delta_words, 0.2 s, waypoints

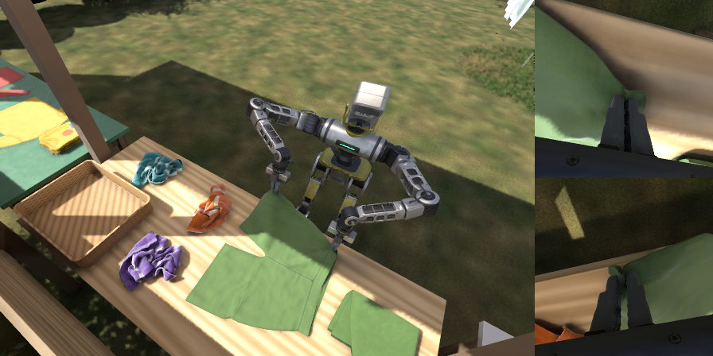R 93 1038 838, -9 99 -14, 84 1 -54, 8. L 356 1078 551, -9 99 -14, 85 0 -53, 3. Base. Camera 1936, 4 75 66, 100 -6 0

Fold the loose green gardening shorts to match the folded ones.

R right 10 up 10 away 15 tipaway 1 tipright 1 close 2 L right 10 up 3 away 15 tipaway 1 tipright 1 close 3 B500500500
